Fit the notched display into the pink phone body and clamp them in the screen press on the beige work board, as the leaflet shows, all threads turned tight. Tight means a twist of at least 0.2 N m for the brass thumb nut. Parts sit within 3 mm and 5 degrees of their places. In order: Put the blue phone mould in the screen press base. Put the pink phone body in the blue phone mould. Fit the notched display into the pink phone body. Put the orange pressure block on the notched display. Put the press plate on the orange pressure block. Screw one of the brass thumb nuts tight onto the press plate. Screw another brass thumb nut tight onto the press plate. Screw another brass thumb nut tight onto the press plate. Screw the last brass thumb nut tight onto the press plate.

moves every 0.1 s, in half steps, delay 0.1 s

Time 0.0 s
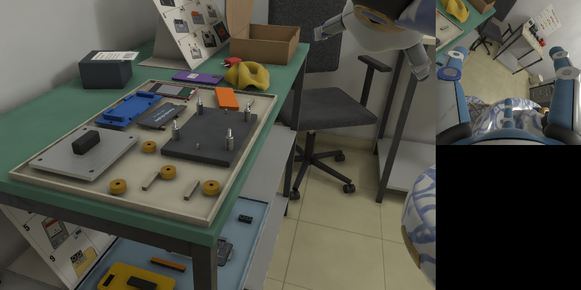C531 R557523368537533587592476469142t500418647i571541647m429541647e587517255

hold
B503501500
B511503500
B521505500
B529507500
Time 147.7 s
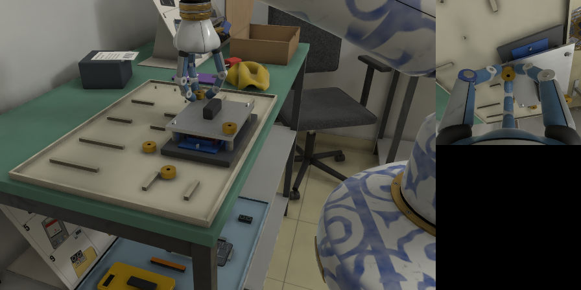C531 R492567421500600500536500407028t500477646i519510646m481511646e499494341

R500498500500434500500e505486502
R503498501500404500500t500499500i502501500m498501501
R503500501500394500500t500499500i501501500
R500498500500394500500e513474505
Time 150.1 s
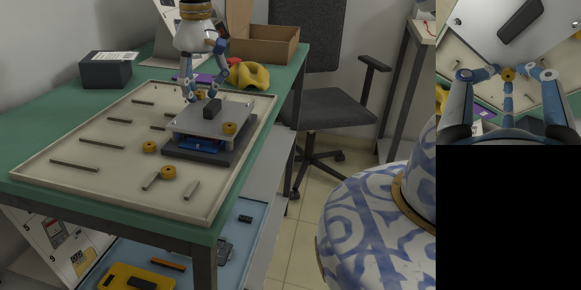C531 R492567422500600500402500482033t500475646i521512646m478512647e524465357

R500500500500394500500
R500500500500394500500
R500498500500394500500
R500498500500394500500t500505500i496497500m505497500
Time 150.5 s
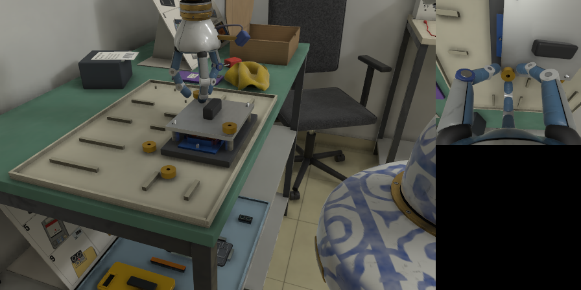C531 R492567422500600500445500417033t500475646i521512646m478512647e529463361

R500500500500394500500t500511500i491495500m510494500e518494514
R502500499500418500500t500511500i490494500m511494500
R502500499500462500500t500502499i497499499m503498498
R499502498500516500500t500505496i493496495m509495494
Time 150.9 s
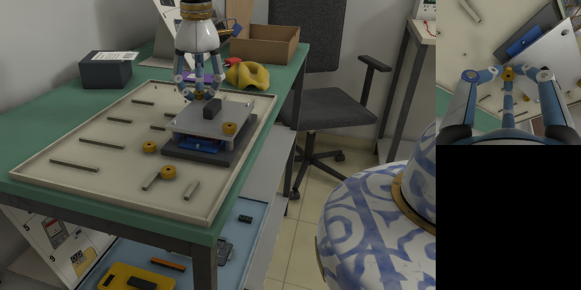C531 R493566422500600500508500400021t500481648i516509648m483509648e532462363

R499502498500568500500t500511493i487492491m516492489
R500500500500600500500t500513493i485491491m517491490
R502500499500612500500i485493492m515491491
R502500499500612500500e472510478
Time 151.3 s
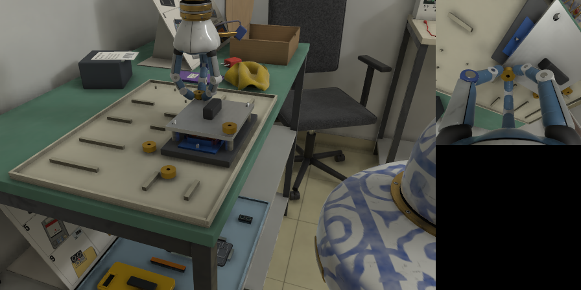C531 R492567422500600500456500410020t500482646i516508645m485509646e529463361

R502498499500612500500m514490491
R502498499500612500500
R502498499500612500500
R502498499500612500500
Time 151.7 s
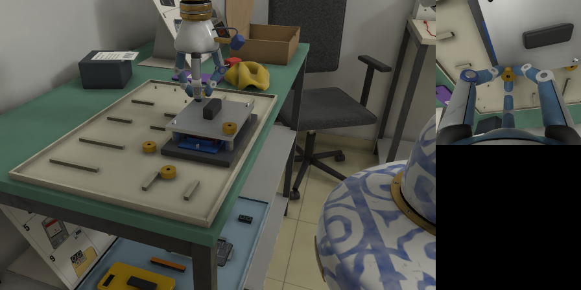C531 R492567422500600500404500473020t500482645i515509645m484509646e523465357

R502498499500612500500e471518476
R502498499502612499500
R502498499502612499500
R502498499500612500500
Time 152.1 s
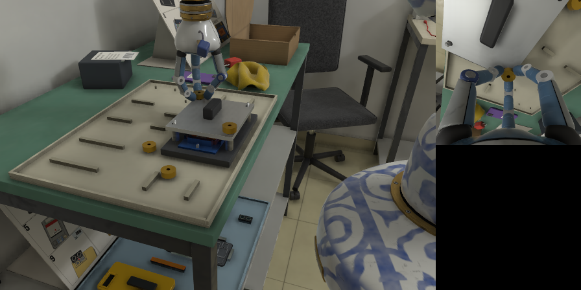C531 R492567422500600500416500554020t500482645i515509645m484510646e517469352

R502498499500612500500
R502498499500610500500e473524480
R502498499503610501500
R502498499503612501500t500511495i485491491m514488491
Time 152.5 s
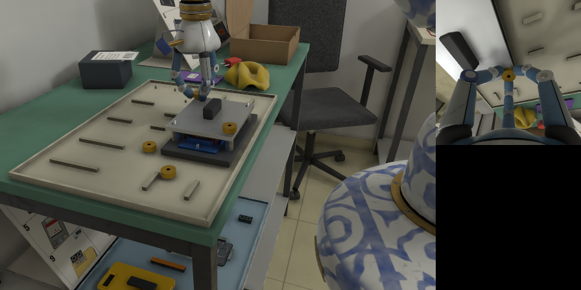C531 R492567422500600500483500599020t500483645i516509646m485510646e512474348

R502498499500612500500
R502498499500612500500e475532485
R502498499500612500500
R502498499500612500500
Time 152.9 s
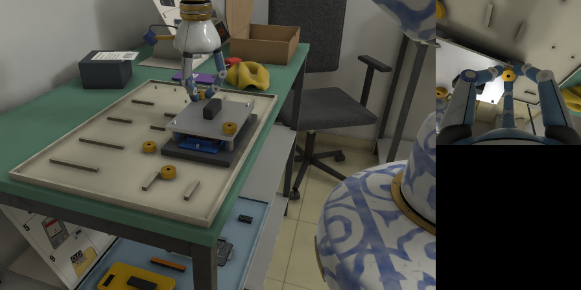C531 R492567422500600500563500578020t500482645i516508645m485509646e507480345

R502498499500612500500e478530486
R502498499502612499500
R500498500502612499500
R500498500503612501500
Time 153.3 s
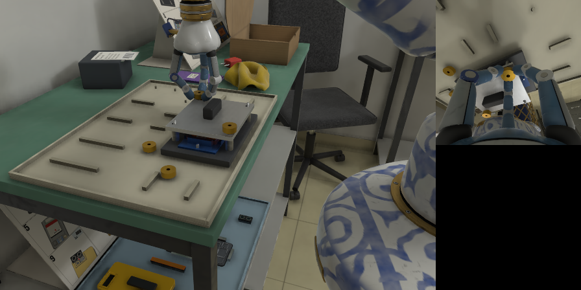C531 R492567422500600500600500505020t500482646i516508645m485508646e503486343

R500498500501612502500e484530490
R500496500500612500500t500506497i492496496m507495496
R500496500500612500500t500501500i500499500m501500500
R500498500500586500500t500499500i501500500m499500500
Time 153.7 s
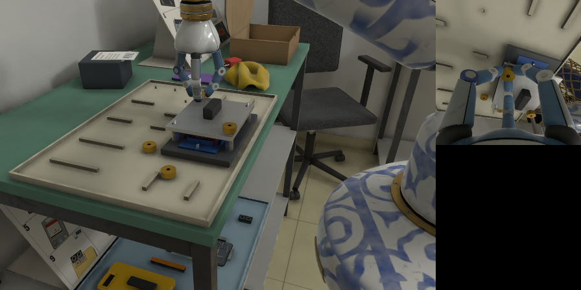C531 R492567422500600500570500429020t500481646i516508645m484509646e500492341

R500498500500542500500t500498500i501501500m499500500e494514496
Rt500498499i501501499m498500499
Rt500497500i502502500m498501500
Rt500498500m498501500
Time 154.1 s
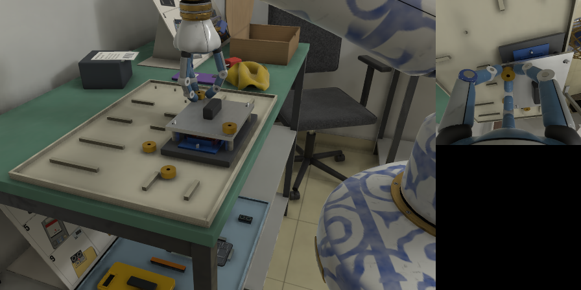C531 R492567421500600500547500412025t500479646i518509645m483510646e499494341

R500498500500474500500m498501500
R500498500500430500500t500499500i502502500m497501500
R502498499500400500500t500498501i502502501e511476504
R502498499499390498500m498501501
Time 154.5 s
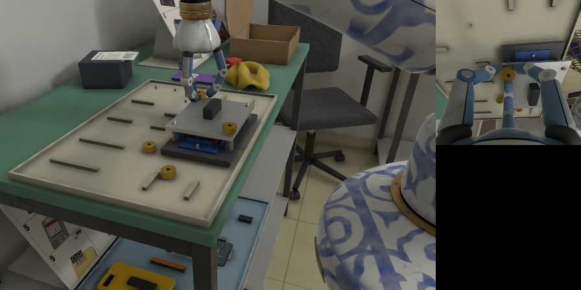C531 R492567422500600500574500433030t500477646i520511646m480511646e501491341

R500500500499390498500
R500500500500390500500e515472508
R500500500500388500500
R500500500500388500500e518474509
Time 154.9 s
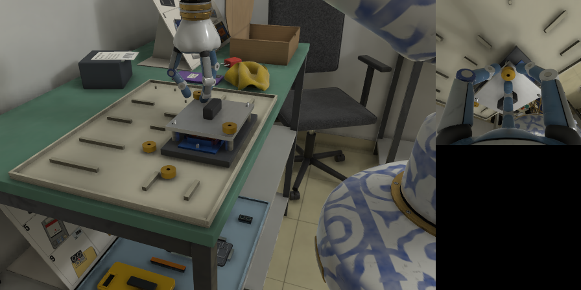C531 R492567422500600500600500509033t500475647i521512647m478512647e504484343

R500498500499390498500
R502498499499390498500
R502498499498390501500e520472515
R500500500498390501500
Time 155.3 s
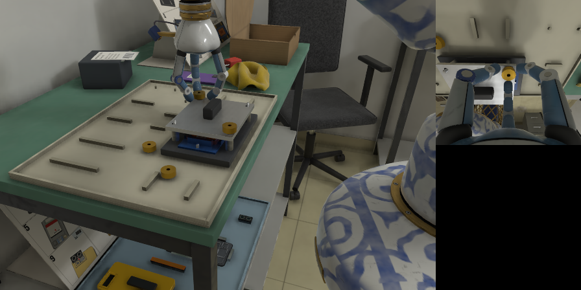C531 R492567422500600500560500580033t500475647i521512647m478512647e508478345

R500500500499388498500
R500498500499388498500
R500498500500390500500e523478516
R500500500498390501500
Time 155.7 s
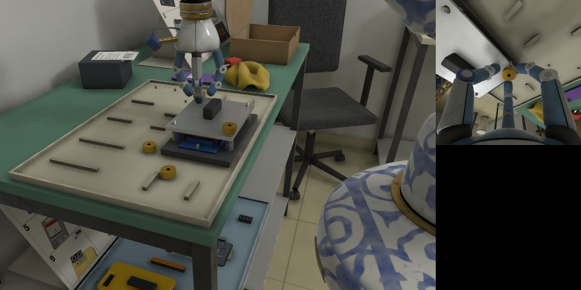C531 R492566422500600500481500598033t500475647i521512647m478512647e514473349

R500500500499390498500
R500498500500390500500
R499498498500390500500e521482517
R500500500499390498500
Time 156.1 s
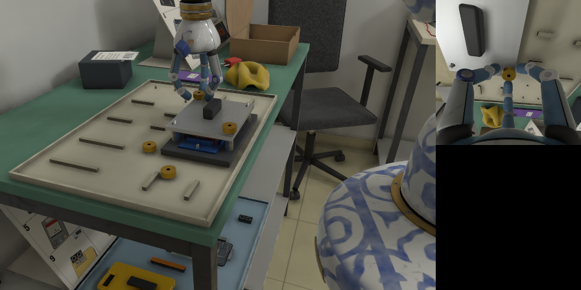C531 R492566422500600500415499552033t500475647i521512647m478512647e519468353

R500500500499388498500
R500498500497388499500
R500498500498390501500e522488519
R500500500500390500500
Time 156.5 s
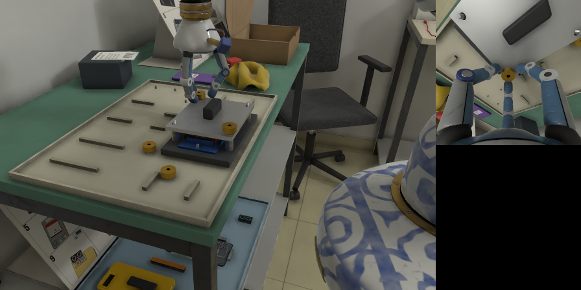C531 R493566422500600500404500472033t500475647i521512647m478512647e524465357

R499500498500390500500
R500498500500390500500
R500500500500390500500t500506500i495497500m505497500
R500500500499390498500t500512500i490495500m510494500
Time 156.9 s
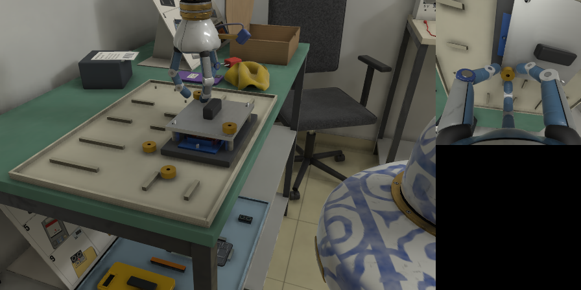C531 R493566422500600500456500410033t500475647i521512647m478512647e530462362

R500500500500414500500t500508500i494497500m507497500e512496512
R500500500500460500500t500503498i495497497m505497497
R501502497500516500500t500507494i491493493m511494492
R499502498500570500500t500513492i485490490m517491489
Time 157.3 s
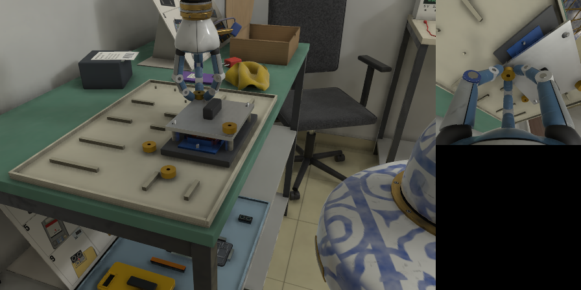C531 R493566422500600500502500400022t500481647i516510647m483509647e531462363

R500500500500600500500m516492491
R502498499500610500500i486493492m515492492
R502498499501612502500e476510478
R502498499501612502500
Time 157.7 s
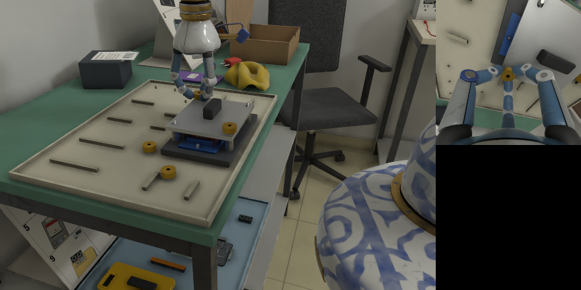C531 R492567422500600500434500424020t500481646i515508645m484509646e527464359

R502498499500612500500
R502498499500612500500
R502498499500612500500
R502498499500612500500e470518479
